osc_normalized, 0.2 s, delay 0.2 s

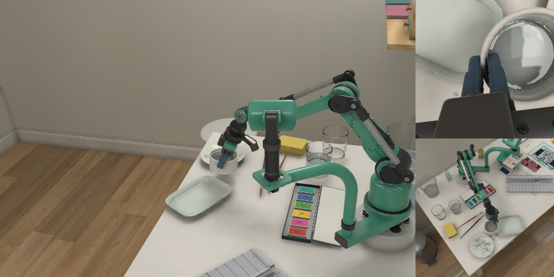R 395 255 88, 26 32 -91, 78 -62 0, 7. Camera -607 746 819, 79 -36 -50, -45 -89 -8

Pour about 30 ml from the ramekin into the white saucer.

[0.095, -0.013, -0.013, 0.009, 0.001, -0.004, 1.00]
